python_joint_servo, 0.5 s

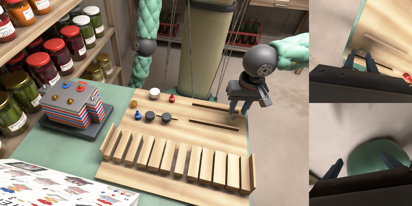R joints 23 -4 126 28 105 48 8, 267 -297 199, -36 34 -87, -87 -46 18, 110. L joints 78 57 -108 122 68 -71 -91, 583 253 894, 0 0 -100, 33 -95 0, 32. Torso joints 815. Base. Camera 1115 158 1441, -62 -25 -74, -37 93 -1
right.servo_j([0.403, -0.067, 2.192, 0.488, 1.834, 0.832, 0.146])
right.gripper.move(0.110)
left.servo_j([1.360, 0.996, -1.882, 2.137, 1.185, -1.231, -1.582])
left.gripper.move(0.032)
torso.move(0.815)
base.move(0.000, 0.000, 0.000)

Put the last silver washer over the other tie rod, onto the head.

right.servo_j([0.404, -0.069, 2.193, 0.491, 1.835, 0.831, 0.144])
left.servo_j([1.330, 0.984, -1.889, 2.112, 1.159, -1.208, -1.582])
